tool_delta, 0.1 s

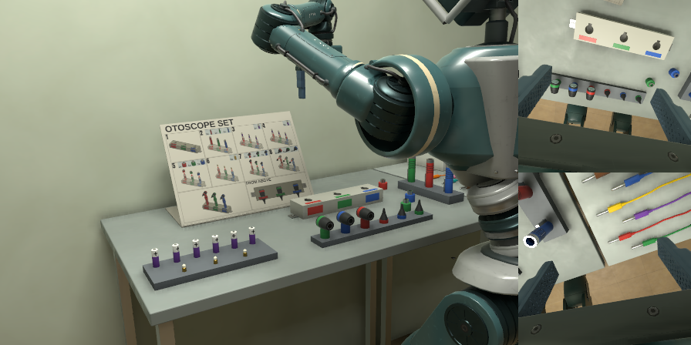R 661 236 1357, 0 100 0, 95 0 30, 110. L 162 110 1285, 0 100 0, 90 0 44, 110. Base. Camera 1248, -1 24 97, 100 5 0

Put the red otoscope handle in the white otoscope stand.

R500500500500500500500 L500500500 B500500500
